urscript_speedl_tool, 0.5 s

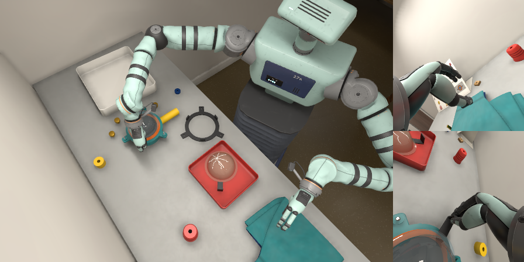R -201 878 421, -2 99 17, 12 17 -98, 0, tips 13 33 104, 18 43 105, 5 45 105. L 281 811 128, -33 83 -44, 50 55 67, 50, tips 13 -8 104, 18 -70 106, 3 -71 105. Base. Camera 979, 1 88 48, 100 -1 0

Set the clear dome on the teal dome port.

speedl(in_tool([0.008, 0.002, 0.031, 0.02, 0.00, 0.00]), a=5) # right
rq_move(255) # right
set_thumb([0.000, 0.000, 0.000]) # right
set_index([0.000, 0.000, 0.000]) # right
set_middle([0.000, 0.000, 0.000]) # right
speedl(in_tool([0.000, 0.000, 0.000, 0.00, 0.00, 0.00]), a=5) # left
rq_move(95) # left
set_thumb([0.000, 0.000, 0.000]) # left
set_index([0.000, 0.000, 0.000]) # left
set_middle([0.000, 0.000, 0.000]) # left
set_base([0.000, 0.000, 0.000])
